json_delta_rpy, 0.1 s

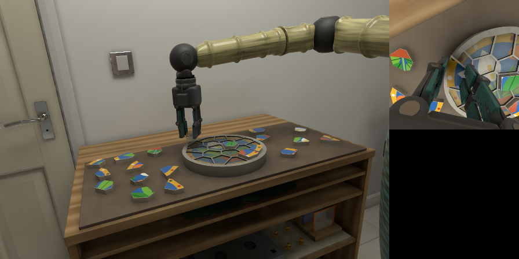R 741 15 90, 0 0 -100, -81 -59 0, 33. Base. Camera 74 440 343, 79 -53 -30, -57 -82 -7

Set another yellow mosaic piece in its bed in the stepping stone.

{"arm": {"position": {"x": 0.0, "y": -11.5, "z": 0.0}, "rotation": {"roll": -0.2, "pitch": 0.1, "yaw": -9.5}, "grip": 0.21}}
